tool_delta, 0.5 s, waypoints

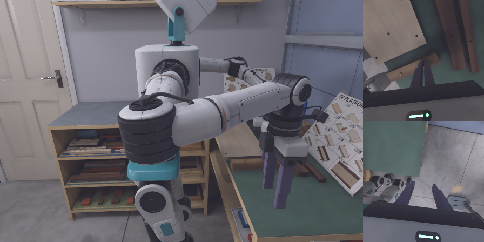R 219 369 451, 0 100 1, 4 1 -100, 60. L 347 490 832, 0 100 0, 98 0 -21, 6. Base. Camera 542, -1 36 93, 100 2 0

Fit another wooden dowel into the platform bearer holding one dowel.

R501500501500500500500 L500500506500500500494 B500500500
